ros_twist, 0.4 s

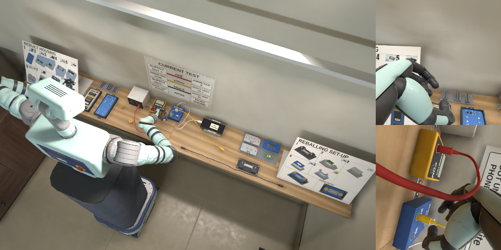R 477 -192 61, 43 -67 -60, 86 52 3, 15, tips 14 21 91, 14 59 92, 5 37 58. L 341 324 263, 39 -57 -72, -86 -51 -6, 14, tips 14 -21 91, 14 -58 92, 5 -36 62. Base. Camera -303 -631 1592, 44 17 -88, 37 -93 1

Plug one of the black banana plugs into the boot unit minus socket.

right_twist: {linear: {x: -0.164, y: -0.032, z: 0.043}, angular: {x: 0.57, y: 0.32, z: -0.22}}
right_gripper: {position: 0.014}
right_thumb: {thumb_x: 0.000, thumb_y: 0.000, thumb_z: 0.000}
right_index: {index_x: -0.001, index_y: -0.003, index_z: 0.000}
right_middle: {middle_x: 0.000, middle_y: -0.003, middle_z: 0.004}
left_twist: {linear: {x: 0.000, y: 0.000, z: 0.000}, angular: {x: 0.00, y: 0.00, z: 0.00}}
left_gripper: {position: 0.014}
left_thumb: {thumb_x: 0.000, thumb_y: 0.000, thumb_z: 0.000}
left_index: {index_x: 0.000, index_y: 0.000, index_z: 0.000}
left_middle: {middle_x: 0.000, middle_y: 0.000, middle_z: 0.000}
cmd_vel: {linear: {x: 0.000, y: 0.000}, angular: {z: 0.000}}
